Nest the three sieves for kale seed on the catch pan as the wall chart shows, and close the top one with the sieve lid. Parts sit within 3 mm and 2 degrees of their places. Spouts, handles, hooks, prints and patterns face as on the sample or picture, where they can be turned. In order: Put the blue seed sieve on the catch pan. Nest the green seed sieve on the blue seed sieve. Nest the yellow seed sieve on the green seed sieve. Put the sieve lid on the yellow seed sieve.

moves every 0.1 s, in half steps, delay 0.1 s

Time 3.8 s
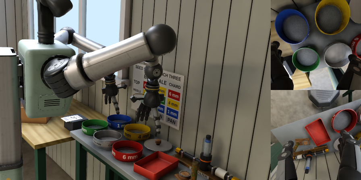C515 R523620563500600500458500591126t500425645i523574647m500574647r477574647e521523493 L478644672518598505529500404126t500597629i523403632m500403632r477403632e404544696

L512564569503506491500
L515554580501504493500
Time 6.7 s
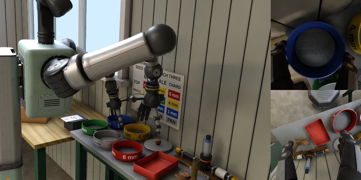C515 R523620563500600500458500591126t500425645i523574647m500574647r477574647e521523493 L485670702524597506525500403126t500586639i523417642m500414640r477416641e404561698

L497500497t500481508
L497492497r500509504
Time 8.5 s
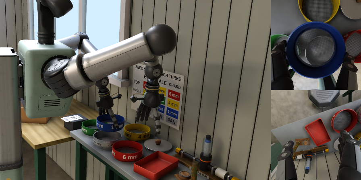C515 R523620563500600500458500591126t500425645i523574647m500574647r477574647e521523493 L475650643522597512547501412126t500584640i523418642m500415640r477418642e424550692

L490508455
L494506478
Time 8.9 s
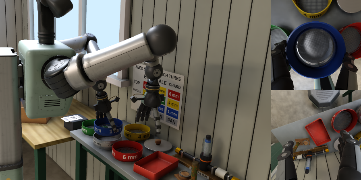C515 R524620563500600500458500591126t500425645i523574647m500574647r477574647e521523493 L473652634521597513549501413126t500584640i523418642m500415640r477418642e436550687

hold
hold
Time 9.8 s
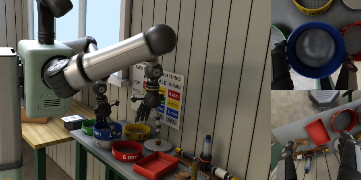C515 R523620563500600500458500591126t500425645i523574647m500574647r477574647e521523493 L473658635520597512549500413126t500584640i523419642m500416640r477419642e436554687

L497512497
L499512499t500487506i500507503m500510505r500504502
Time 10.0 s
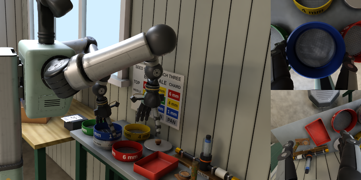C515 R523620563500600500458500591126t500425645i523574647m500574647r477574647e521523493 L473659635520597512549500413126t500584640i523419642m500416640r477419642e436555687

Lt500496502i500502501m500503502r500501501
L497498500t500501500i500499500m500499500r500499500
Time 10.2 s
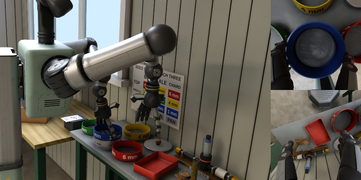C515 R523620563500600500458500591126t500425645i523574647m500574647r477574647e521523493 L473660635520597512549500413126t500584640i523419642m500416640r477419642e437556687

Lt500501500
Lt500500499i500499499m500500499r500500499
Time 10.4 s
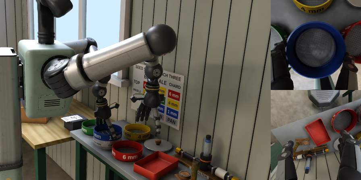C515 R523620563500600500458500591126t500425645i523574647m500574647r477574647e521523493 L473661635520597512549500413126t500587638i523417641m500414640r477417641e436556687

Lt500499500m500500499r500500499
Lt500502498i500497497m500497497r500497497
Lt500507494i500492494m500493494r500492494
Lt500509493i500491494m500493495r500491494
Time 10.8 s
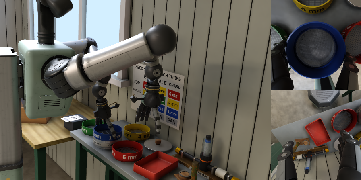C515 R523620563500600500458500591126t500425645i523574647m500574647r477574647e521523493 L473661635520597512549500413126t500587638i523417641m500414639r477417641e436556687

Lt500507495r500492496
Lm500498499r500495498
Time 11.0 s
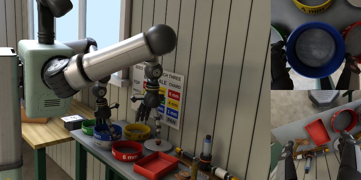C515 R523620563500600500458500591126t500425645i523574647m500574647r477574647e521523493 L473661635520597512549500413126t500591634i523411637m500409635r477412636e436556687

L499488499t500503497i500495497m500497498r500495497
L499470499t500504497i500495497m500496498r500495497
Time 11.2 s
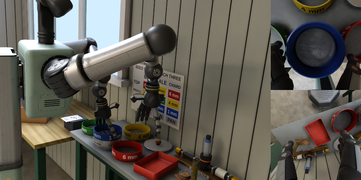C515 R523620563500600500458500591126t500425645i523574647m500574647r477574647e521523493 L473661635520597512549500413126t500595632i523408635m500407634r477407635e436556687

L495458506500494500500
L486456520497486503500
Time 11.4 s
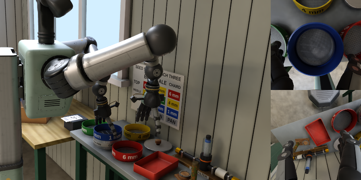C515 R523620563500600500458500591126t500425645i523574647m500574647r477574647e521523493 L473659635520597511549500413126t500595631i523406634m500406634r477406634e436554687

L477466539497478506500
L469482553496468507500i500499499
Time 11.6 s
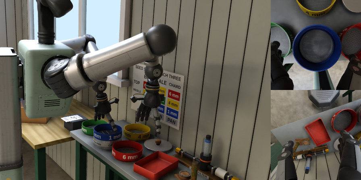C515 R523620563500600500458500591126t500425645i523574647m500574647r477574647e521523493 L472653637519597512554500416126t500598629i523404632m500403632r477403632e432551689

L465494558493466507500
L464498562493464507500e427500525
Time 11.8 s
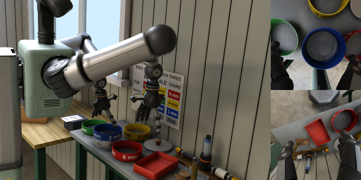C515 R523620563500600500458500591126t500425645i523574647m500574647r477574647e521523493 L468651643515598512563500423126t500598629i523404632m500403632r477402632e426550692

L462498563493464507500
L462498563493464507500
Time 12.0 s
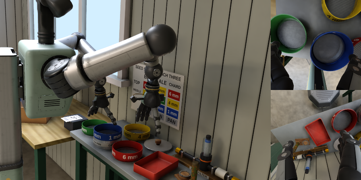C515 R523620563500600500458500591126t500425645i523574647m500574647r477574647e521523493 L465651648512599511570500429126t500598629i523404633m500403632r477402632e417550695

L463502559493464507500
L465506560493464504500
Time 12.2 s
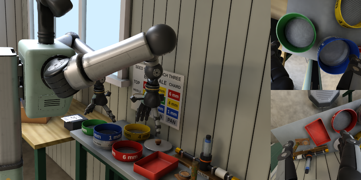C515 R523620563500600500458500591126t500425645i523574647m500574647r477574647e521523493 L460651657507599509582500442126t500598629i523404633m500403632r477402632e408551697

L465516558493464504500
L468530552492466503500
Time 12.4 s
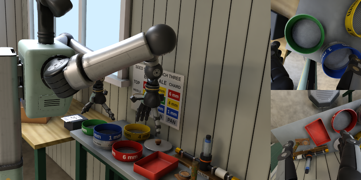C515 R523620563500600500458500591126t500425645i523574647m500574647r477574647e521523493 L457652664504600507589500455126t500598629i523404633m500403632r477402632e399553698

L474540542492468503500
L485542524494472503500
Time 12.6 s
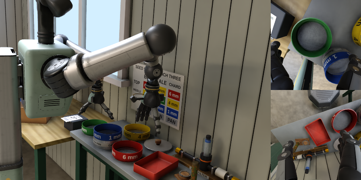C515 R523620563500600500458500591126t500425645i523574647m500574647r477574647e521523493 L453655670501600504594500467126t500598629i523404633m500403632r477402632e392556699

L492532512496480502500
L496514502
